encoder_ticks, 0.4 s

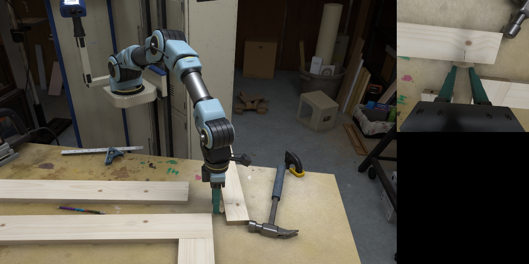R joints -3 60 -13 61 13 60 112, 854 -172 17, 0 0 -100, 85 -53 0, 30. Torso joints 720. Camera 1402 -609 672, -71 49 -50, 57 82 0
2019,2735,1902,2740,2196,2732,3317,30,720

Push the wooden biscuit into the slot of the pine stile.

2014,2743,1902,2722,2197,2741,3325,30,720
